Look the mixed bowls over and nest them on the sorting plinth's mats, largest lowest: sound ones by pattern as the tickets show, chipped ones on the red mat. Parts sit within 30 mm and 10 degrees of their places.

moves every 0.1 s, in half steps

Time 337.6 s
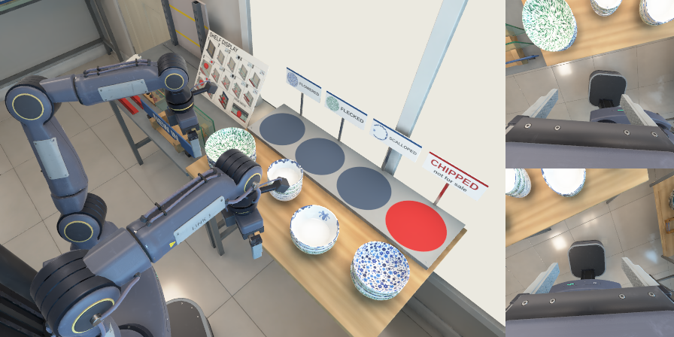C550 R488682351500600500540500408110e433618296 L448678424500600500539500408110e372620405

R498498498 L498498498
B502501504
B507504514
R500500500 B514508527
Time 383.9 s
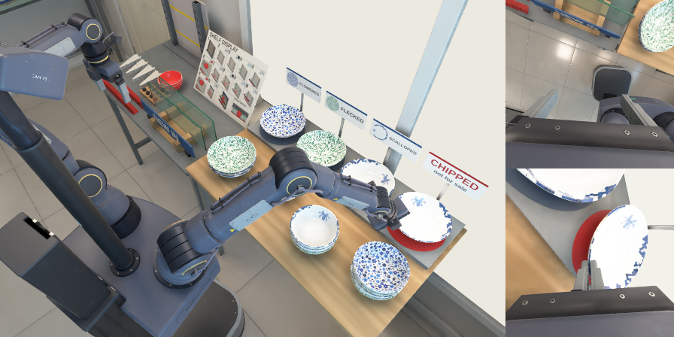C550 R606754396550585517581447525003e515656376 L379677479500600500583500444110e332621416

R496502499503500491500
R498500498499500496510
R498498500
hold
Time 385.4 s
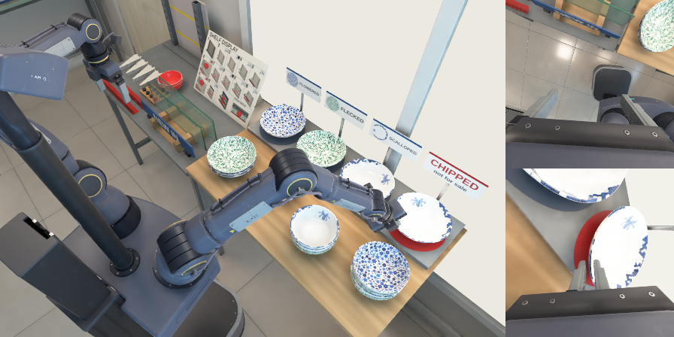C550 R605755396554582518579443524013e515655374 L379677479500600500583500444110e332621416

hold
hold
Re503500493
Re505500483
Re506500479
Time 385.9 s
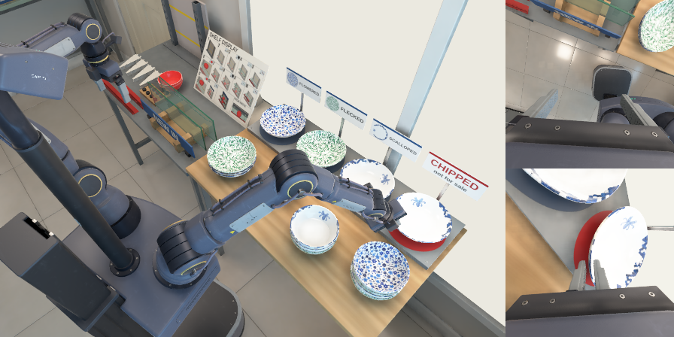C550 R605755396554582518579443524013e516655373 L379677479500600500583500444110e332621416

Re506500479
Re506500479
R498496498e506500479
R489484496e496488480
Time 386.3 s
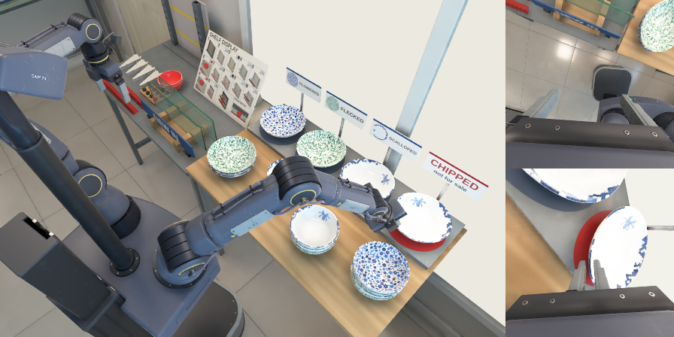C550 R605755396554582518579443524013e517655368 L379677479500600500583500444110e332621416

R479468494e485472484
R462446495e467452486
R449426497500498500500e453436486
R430426505498496502500
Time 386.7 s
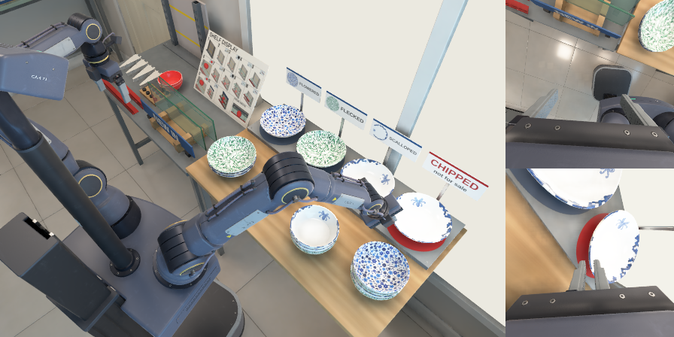C550 R598745395554582518579443525013e510645365 L379677479500600500583500444110e332621416

R413436514498496502500
R403458524498494502500
R399474528498494502500
R394486533498494502500
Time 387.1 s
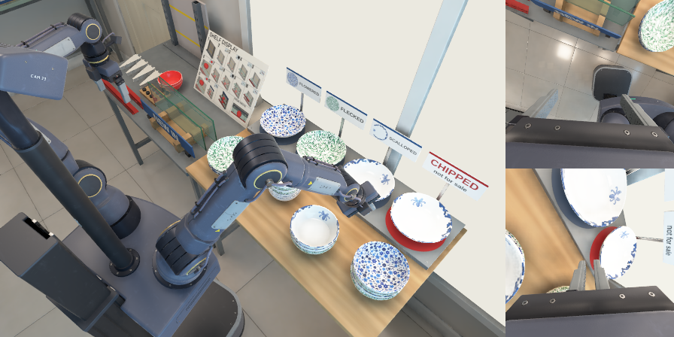C550 R578735400552583519578445528013e496632365 L379677479500600500583500444110e332621416

R395494535498494502500
R395500537499492504500
R395502539497492505500
R395502539496492503500
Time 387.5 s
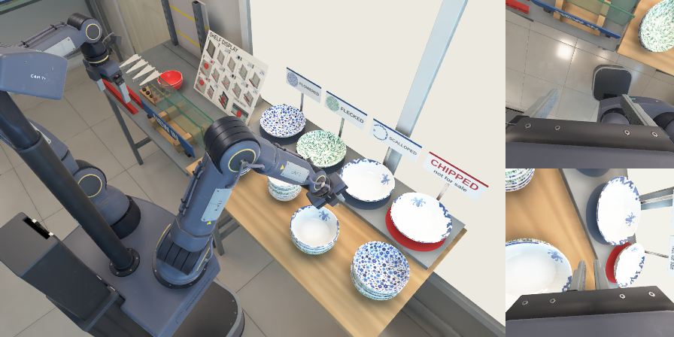C550 R556734408549585521578447533013e482625371 L379677479500600500583500444110e332621416

R395504539498492502500
R393504540499492504500
R397504539499490504500
R395504539496490503500
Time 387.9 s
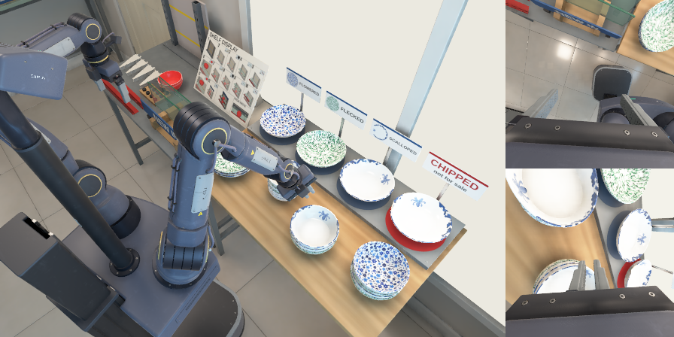C550 R533735417546586523577449539013e467622379 L379677479500600500583500444110e332621416

R395504539496492503500
R395504539499492504500
R397504537499490504500
R395504537499490504500
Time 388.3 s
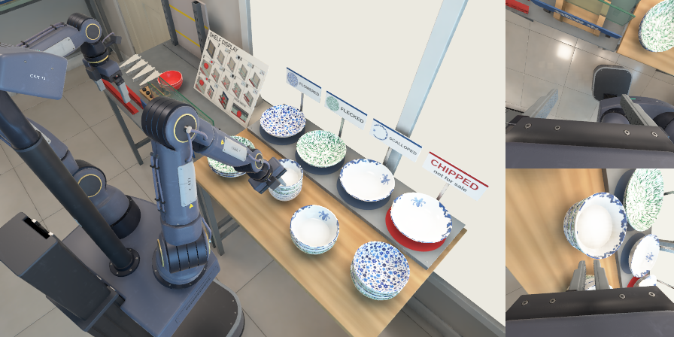C550 R510736426542587524575451545013e450621384 L378677479500600500583500444110e332621416

R397504537498492502500
R397504539498492502500e424508508
R397504539499490504500e429510501
R395504539499490504500e435510498
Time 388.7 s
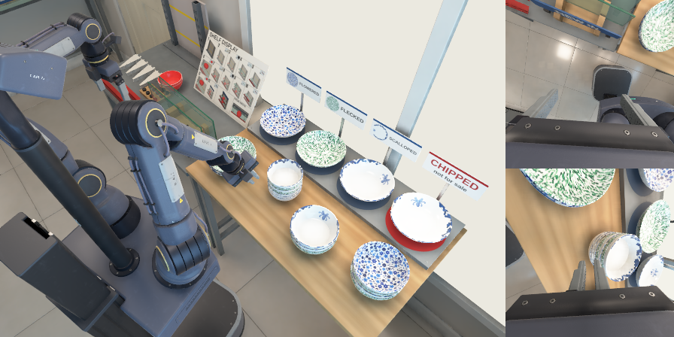C550 R491737434540588526573453549013e434623385 L378677479500600500583500444110e332621416

R397504537499492504500e438512495
R395504537499492504500
R397504539498492502500
R399504539498492502500
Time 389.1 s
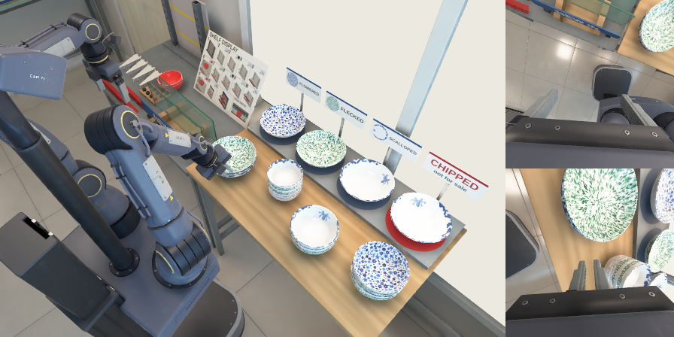C550 R465738444536589527570455555013e419626384 L378677479500600500583500444110e332621416

R401506536499494504500
R399510537499494504500
R401514536498494502500
R422520528
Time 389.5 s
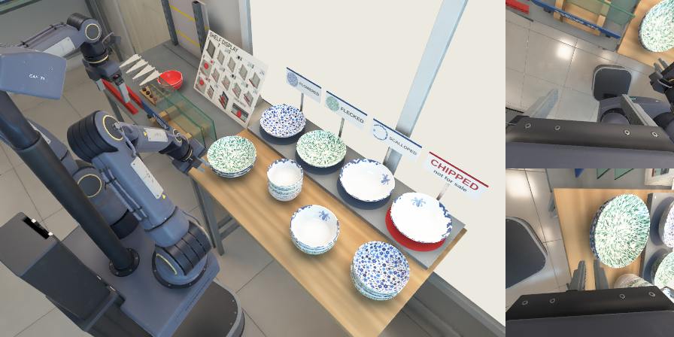C550 R443741452533590527569457559013e409631384 L378677479500600500583500444110e332621416

R447526520500496502500
R475518509
R492508501
R500500498
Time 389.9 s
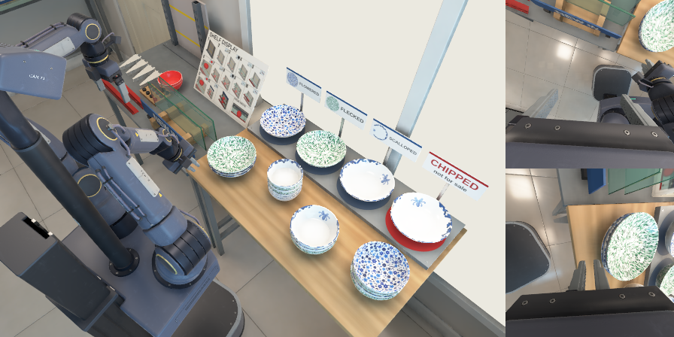C550 R436745455532591528568458560013e405635387 L378677479500600500583500444110e332621416

hold
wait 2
R504498497
hold
R503498495
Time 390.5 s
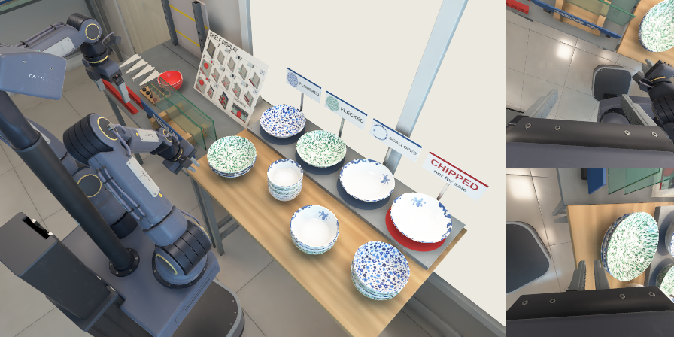C550 R436745455532591528568458560013e405634387 L378677479500600500583500444110e332621416

hold
hold
hold
R520500509
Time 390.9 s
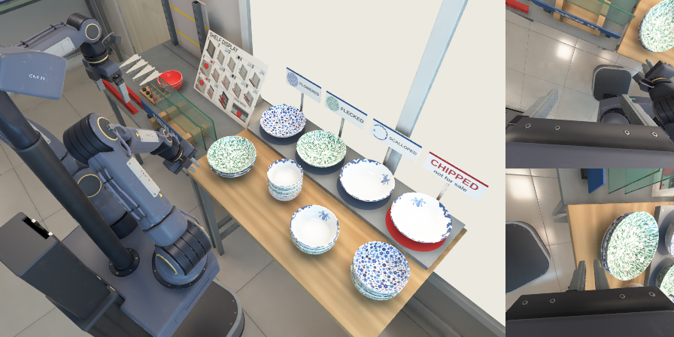C550 R436744455532591528568458560013e405634386 L378677479500600500583500444110e332621416

R540502517
R553512525
R554522527
R543530523
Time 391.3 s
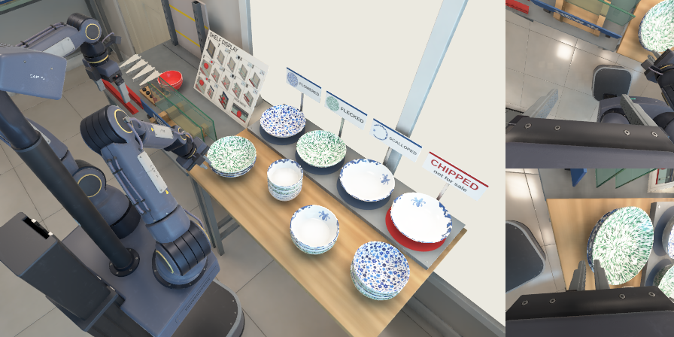C550 R447748461532591528568458560013e411635395 L378677479500600500583500444110e332621416

R527536515
R514532510
R509524504
R504512501
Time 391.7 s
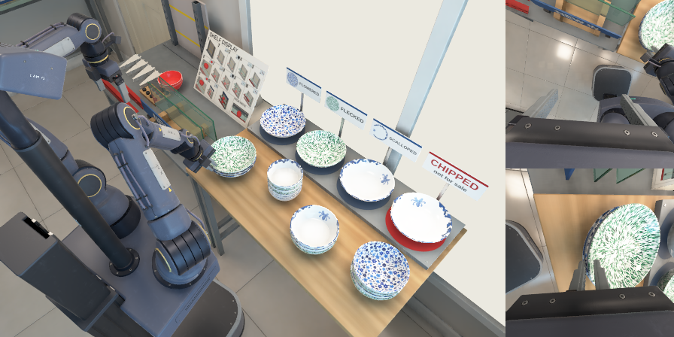C550 R450754463532591528568458560013e413639402 L378677479500600500583500444110e332621416

R504506499
hold
R502500500500500502487
hold
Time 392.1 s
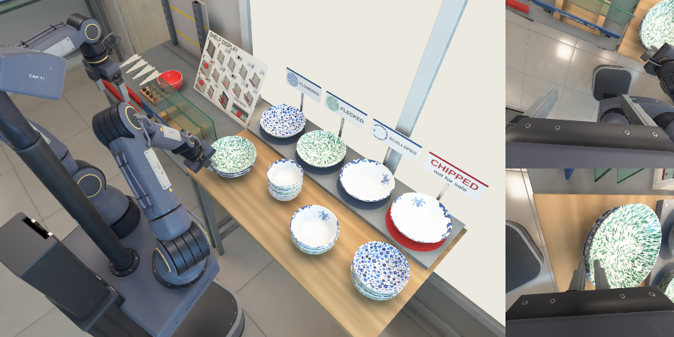C550 R450755464531591528568458560014e414640402 L378677479500600500583500444110e332621416

hold
hold
hold
hold
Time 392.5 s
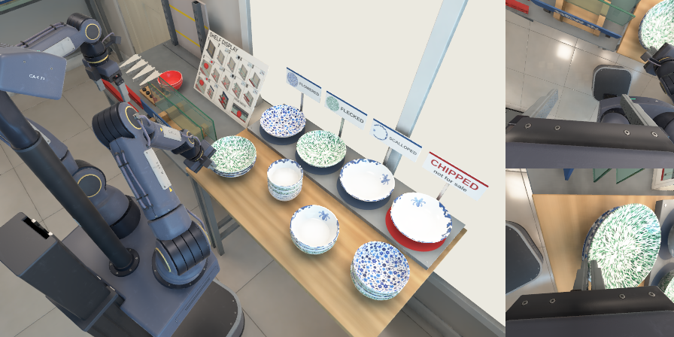C550 R450755464532591528568458560004e414640402 L378677479500600500583500444110e332621416

R501494496
R501482496
R502470498e503484483
R502460500496500503500
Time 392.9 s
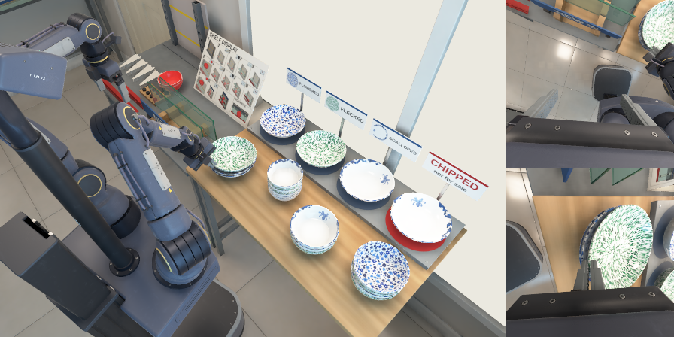C550 R451751464532591528568458560003e414638400 L378677479500600500583500444110e332621416

R504458501493500507500
R507458505492500512500
R507456505488500514500
R507452507487500517500
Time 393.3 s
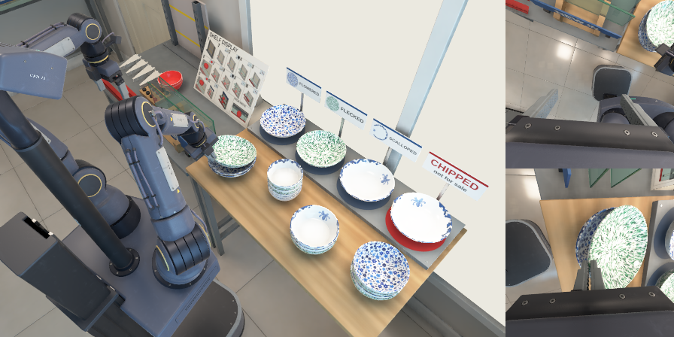C550 R452742465522596519572471563004e425632398 L378677479500600500583500444110e332621416

R507446505488500514500
R507446503493500507500
R502452502498500502500
R502462500
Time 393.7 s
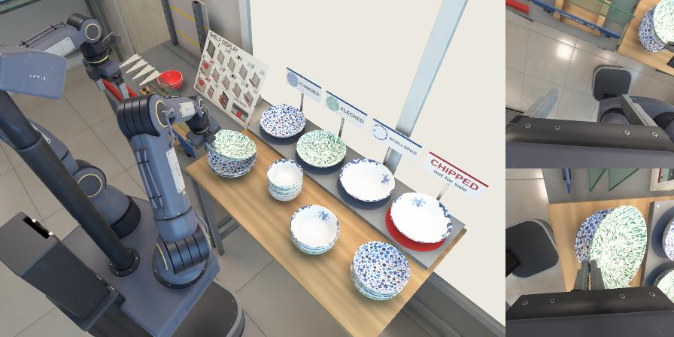C550 R453731466515598513574480564004e434628396 L378677479500600500583500444110e332621416

R502476498
hold
hold
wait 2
R518494499502502498500
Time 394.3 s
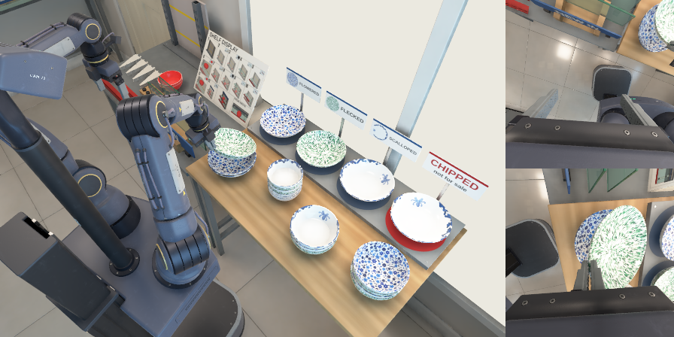C550 R453730466515598513574480564004e434627394 L378677479500600500583500444110e332621416

R539494501504504497500
R562492505504506497500
R579492508502508500500e530506517
R594490511502512500500
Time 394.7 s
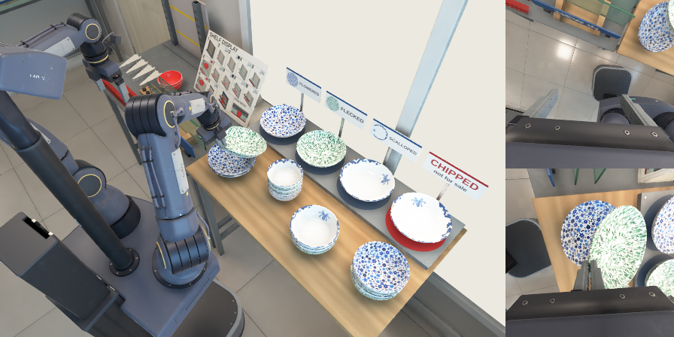C550 R465729467516598513576479561004e440627396 L378677479500600500583500444110e332621416

R602490512502516498500
R606490511502518498500
R608490513502518498500
R608490515502516498500
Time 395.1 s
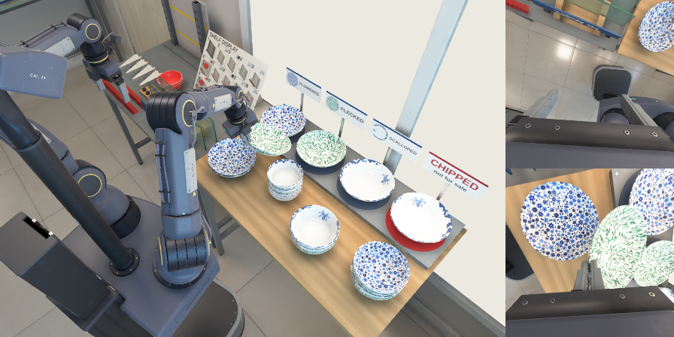C550 R488728470517598511583479551004e450631402 L378677479500600500583500444110e332621416

R606488515502518500500
R606488515502518500500
R604490516502516498500
R606494515502516498500e551544533
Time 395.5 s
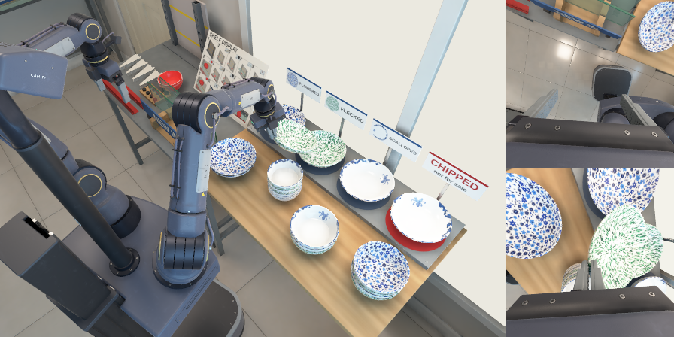C550 R508726473518598509589480541004e462637408 L378677479500600500583500444110e332621416

R606498513502516498500e555550535
R606504511502514498500e561556532
R595514509503510495500e556556530
R562540505506506487500
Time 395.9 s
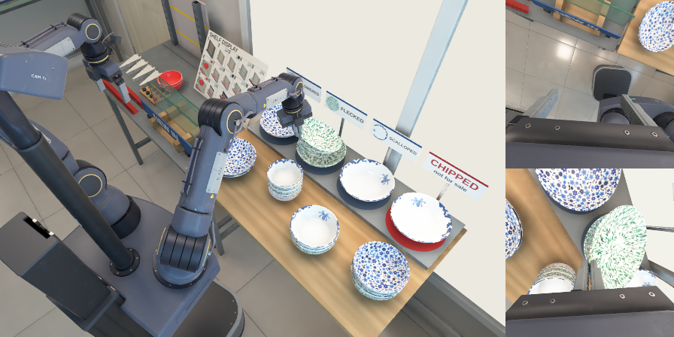C550 R531727476518598506593481531004e475649414 L378677479500600500583500444110e332621416

R520560500508504478500
R493564497509502472500
R487556494510500468500
R487544494509500470500
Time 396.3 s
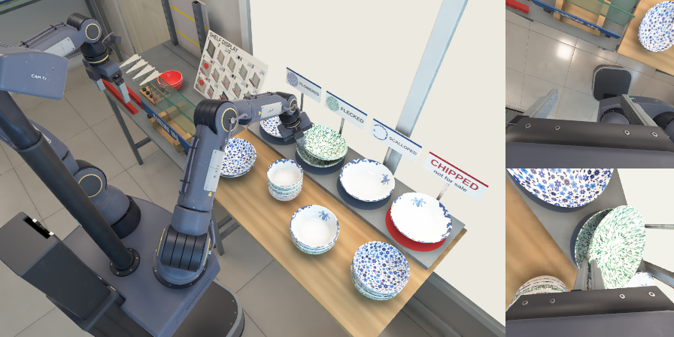C550 R535742477536593512589462527004e468651418 L378677479500600500583500444110e332621416

R491536496508500474500
R493530497506500479500
R495522497505500483500
R497516496504500487500
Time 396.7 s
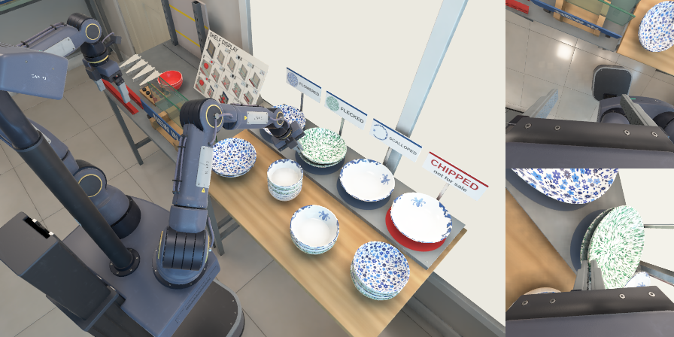C550 R534749476549586516582448525004e459654422 L378677479500600500583500444110e332621416

R499512496504500489500
hold
R500502498500500498510
R500500498500500500509
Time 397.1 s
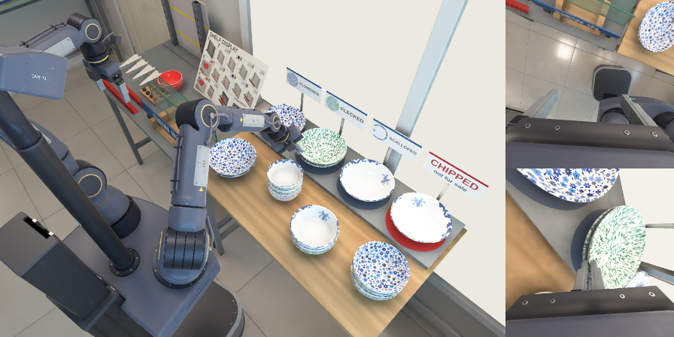C550 R534751476553583517580445525004e456656424 L378677479500600500583500444110e332621416

hold
hold
hold
hold
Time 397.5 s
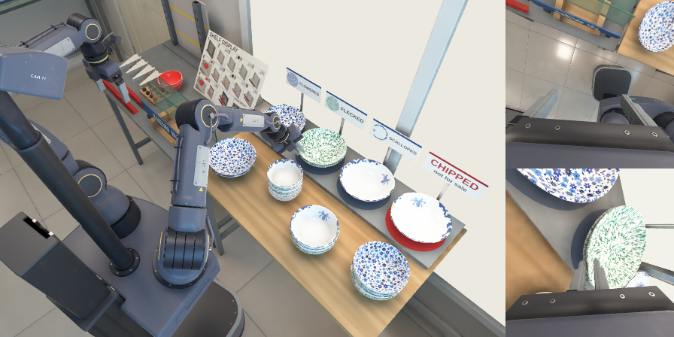C550 R534751476553583517580444524013e456656424 L378677479500600500583500444110e332621416

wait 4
R500500498
hold
hold
hold
R489482494
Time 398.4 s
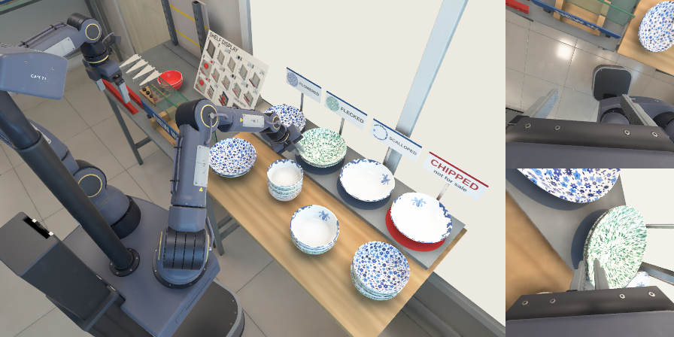C550 R534751476553583517580445524013e456656424 L378677479500600500583500444110e332621416

R474468489
R444468484500496500500
R419478478498492500500
R404486477498490502500
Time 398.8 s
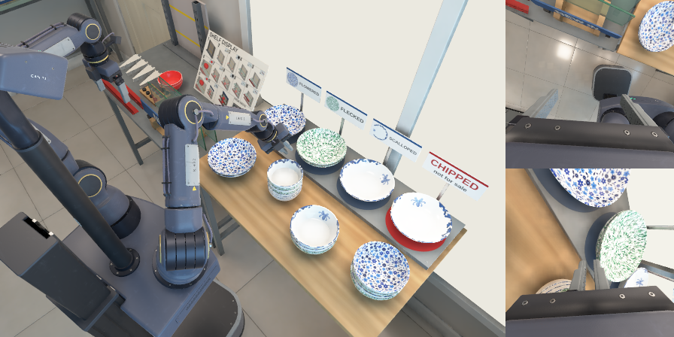C550 R520746473552583519579445528013e447649420 L378677479500600500583500444110e332621416

R398494476497488505500
R394500475497488505500e434474471
R396502474497486505500e434478471
R396502474497484505500
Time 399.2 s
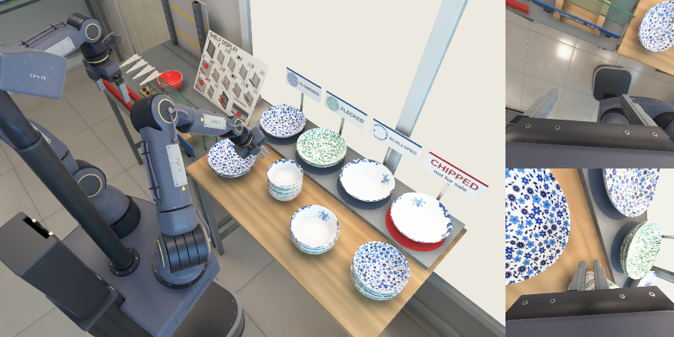C550 R497745468547585522577448537013e433642413 L378677479500600500583500444110e332621416

R398504474497486505500
R396504476497486507500
R398502476497484507500
R396502474497484505500
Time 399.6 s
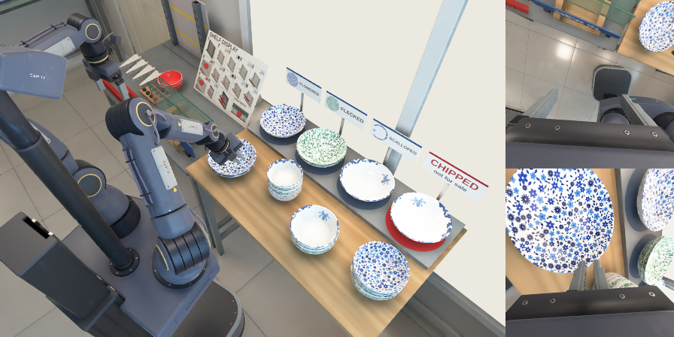C550 R475746463541588525574452547013e422638405 L378677479500600500583500444110e332621416

R396502474495486505500
R394504475495486505500
R396504476497486505500
R396502474499486504500
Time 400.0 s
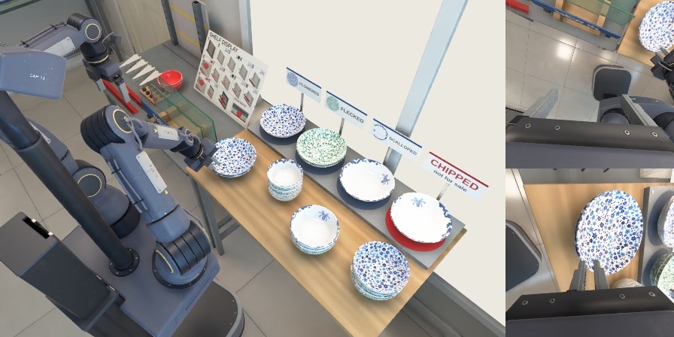C550 R451747458536589527570455556013e411636396 L378677479500600500583500444110e332621416

R404502475499490504500
R421502480499492504500
R443500486498494502500
R470500491
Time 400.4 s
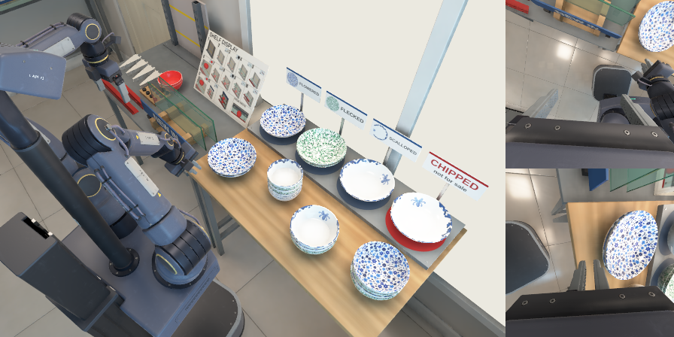C550 R436748455533590528568457560013e403636388 L378677479500600500583500444110e332621416

hold
hold
hold
hold
hold
